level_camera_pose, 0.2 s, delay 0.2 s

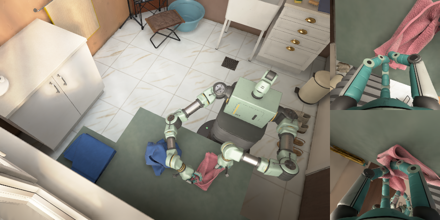R 206 1336 245, 66 66 -35, 47 0 88, 14, tips 0 5 143, 15 11 144, -16 13 145. L 361 1276 322, 7 99 -10, -91 2 -42, 11, tips 0 16 144, -5 2 142, -17 -8 143. Base. Camera 2183, 0 87 49, 100 0 0
R551834311566566465547500588014t500500500i500500500m500500500 L590819330507599490409502458011t500500500i500500500m500500500 B500500500

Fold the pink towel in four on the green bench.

R551834311566566464547500588021t500522482i470480478m527481479 L585819340512598484409504458021t500477487i474515473m529515480
